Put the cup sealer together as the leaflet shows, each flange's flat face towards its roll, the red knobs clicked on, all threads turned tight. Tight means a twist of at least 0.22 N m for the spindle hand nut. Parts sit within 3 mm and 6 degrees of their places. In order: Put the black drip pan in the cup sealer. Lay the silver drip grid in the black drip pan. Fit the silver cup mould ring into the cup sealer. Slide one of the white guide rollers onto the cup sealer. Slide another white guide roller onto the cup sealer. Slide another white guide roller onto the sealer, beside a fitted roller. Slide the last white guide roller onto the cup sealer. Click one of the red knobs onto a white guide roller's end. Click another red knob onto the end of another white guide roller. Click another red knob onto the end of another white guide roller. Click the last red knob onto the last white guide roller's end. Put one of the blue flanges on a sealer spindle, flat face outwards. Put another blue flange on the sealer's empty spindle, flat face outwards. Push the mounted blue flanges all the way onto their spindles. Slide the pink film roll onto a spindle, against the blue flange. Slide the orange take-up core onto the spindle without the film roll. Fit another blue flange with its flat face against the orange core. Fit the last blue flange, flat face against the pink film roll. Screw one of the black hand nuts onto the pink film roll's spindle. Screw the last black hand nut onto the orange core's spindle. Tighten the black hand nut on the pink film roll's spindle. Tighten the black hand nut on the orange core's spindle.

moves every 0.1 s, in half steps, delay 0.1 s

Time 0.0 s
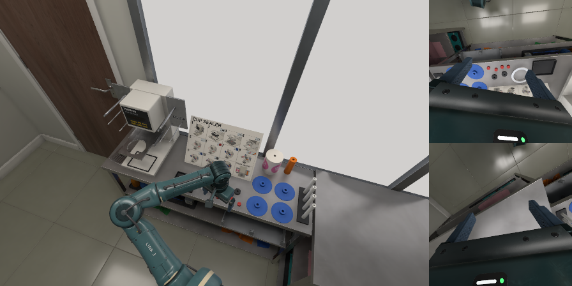C550 R655698248500600499420501560110e643646174 L511703345501600500420500560110e443653313

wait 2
R504504497501498498500
R513510493502494496500
R520518488502490496500e500508487
R527526483503486495500e497508480
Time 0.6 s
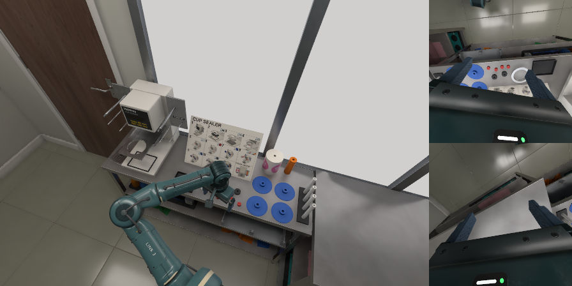C550 R657699247502600500418501558110e643647173 L511703345501600500420501560110e443653313

R532532479502482492500e498514474
R537540474503478490500e500520470
R538548471503472490500e500524466
R538556468502466488500e501530464
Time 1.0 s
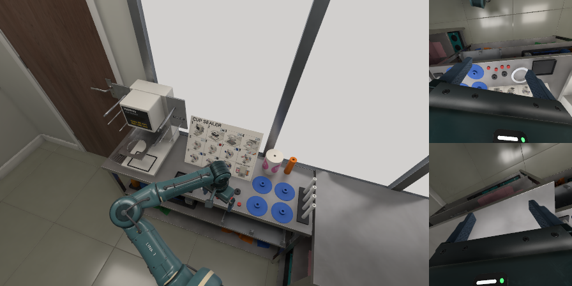C550 R664707242507600503411505546110e643650168 L511703345501600500420501560110e443653313

R535564469502460488500e502536462
R530570470502454488500e502540462
R523578474500448487500e502546462
R518582480500442484500e503552465
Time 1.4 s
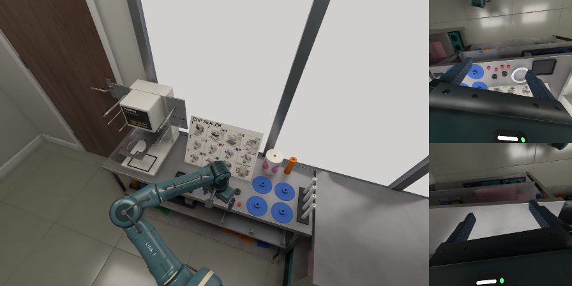C550 R671721236514599508402513516110e643658160 L511703345501600500420501560110e443653313

R517586486499438481500
R518588492496432478500e506570472
R522584496493432471500e507576479
R527578505488432467500e510582490
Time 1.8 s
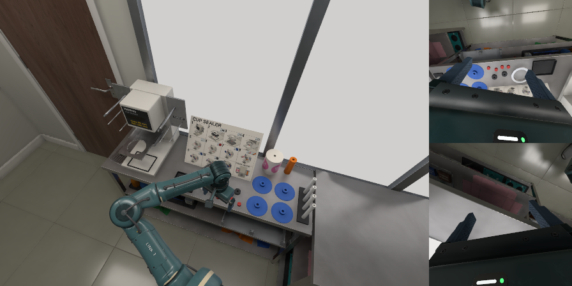C550 R675739233523596515409527469110e644671153 L511703345501600500420501560110e443653313

R525570518484434462500e513584500
R517566532482432461500
R509556546483432459500e512584516
R500546559484432457500e512572525
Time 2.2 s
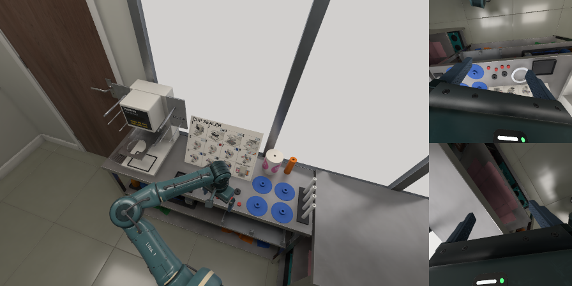C550 R679754238539590521444541428110e647689153 L511703345501600500420501560110e443653313

R490532574485430456500e512568533
R478522583485432456500e510568540
R469516588486436454500e510560544
R464504592490438451500e509552546
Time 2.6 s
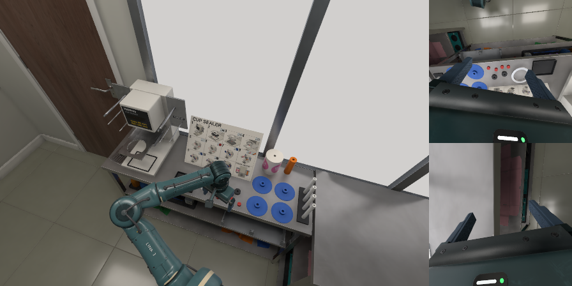C550 R676761254552578535500541409110e649704159 L511703345501600500420501560110e443653313

R457494593490440451500e508544548
R453486588491446454500e507540547
R448478583494450456500e505532546
R450478573497456460500e505524541
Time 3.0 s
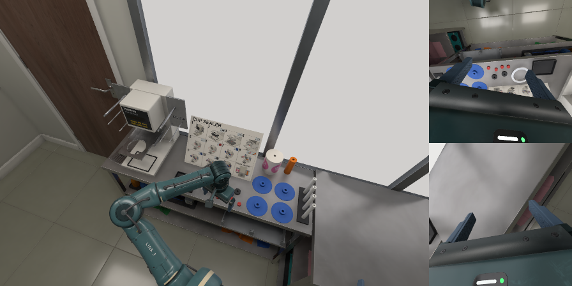C550 R667759273557562553550525417110e651714170 L511703345501600500420500560110e443653313

R452476565499462463500e504520539
R455476553499470468500e503518533
R460478544499476472500e502514530
R469482533501482478500e501508523
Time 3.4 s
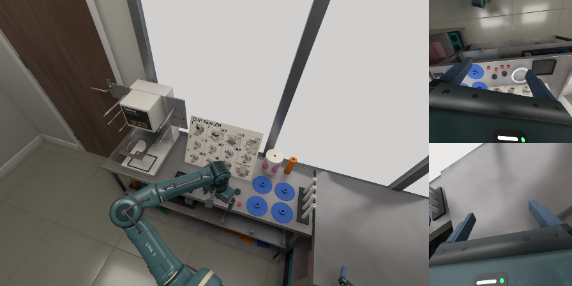C550 R656754286556548568574507434110e652719178 L511703345501600500420501560110e443653313

R477488522501486485500
R487494511500492491500
hold
hold
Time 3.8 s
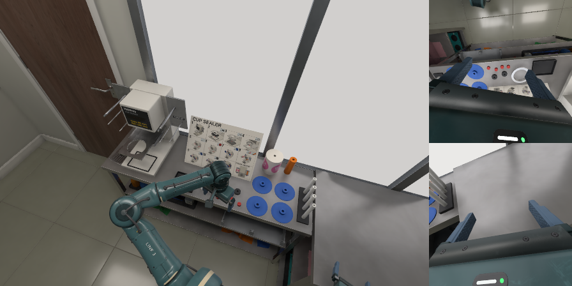C550 R652752290554542573580499440110e652720182 L511703345501600500420500560110e443653313

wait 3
L502500501501500498500
L505502503502500496500
L511506506502498492500
L518508509504498488500
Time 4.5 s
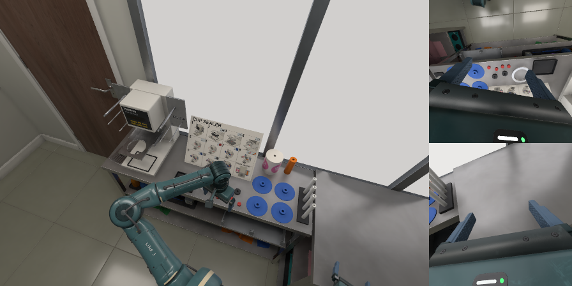C550 R652752290554542572580500440110e652720182 L512703345502600501420501560110e442653314

L523508512507498483500
L528508515509498480500
L534508516509498475500e488518498
L541506517511498472500e488518498
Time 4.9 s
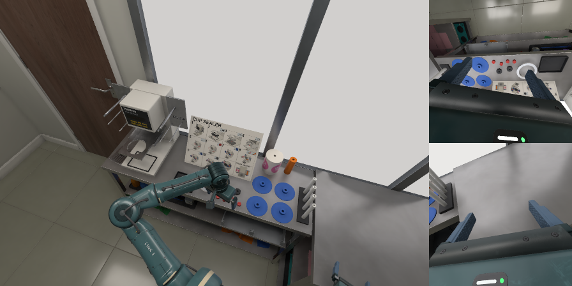C550 R652752290554542572580500440110e652720182 L517705348513599505419508559110e441656314

L546504520512496465500e484528500
L550500520511496463500e483534502
L557494521513496459500e483538502
L559486521513496455500e483540502
